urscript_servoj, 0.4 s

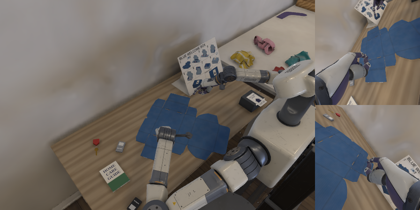R joints 52 57 -58 113 56 -59 25, 550 -207 174, 4 3 -100, 89 46 5, 0, tips 32 78 94, 28 109 121, 5 40 64, -10 37 59, -22 37 54. L joints 35 72 -42 131 67 -60 14, 435 229 193, 0 0 -100, -77 63 0, 0, tips 32 -78 95, 29 -110 121, 5 -40 64, -10 -38 59, -22 -37 54. Torso joints 731. Base. Camera -38 720 1169, 52 -47 -72, -66 -75 1
servoj([0.9028, 0.9984, -1.0169, 1.9670, 0.9711, -1.0264, 0.4361]) # right
rq_move(255) # right
set_thumb([0.032, 0.078, 0.094]) # right
set_index([0.028, 0.109, 0.121]) # right
set_middle([0.005, 0.040, 0.064]) # right
set_ring([-0.010, 0.037, 0.059]) # right
set_little([-0.022, 0.037, 0.054]) # right
servoj([0.6072, 1.2521, -0.7276, 2.2846, 1.1611, -1.0435, 0.2480]) # left
rq_move(255) # left
set_thumb([0.032, -0.078, 0.095]) # left
set_index([0.029, -0.110, 0.121]) # left
set_middle([0.005, -0.040, 0.064]) # left
set_ring([-0.010, -0.038, 0.059]) # left
set_little([-0.022, -0.037, 0.054]) # left
set_torso([0.731])
set_base([0.000, 0.000, 0.0000])

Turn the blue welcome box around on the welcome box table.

servoj([0.7476, 1.0760, -1.0709, 1.8850, 1.0718, -0.7310, 0.1182]) # right
set_thumb([0.033, 0.078, 0.094]) # right
set_ring([-0.010, 0.037, 0.058]) # right
set_little([-0.022, 0.038, 0.054]) # right
servoj([0.4935, 1.1256, -0.8653, 2.2399, 1.0519, -0.9300, 0.0200]) # left
set_index([0.028, -0.110, 0.122]) # left
set_base([0.000, 0.000, -0.0002])
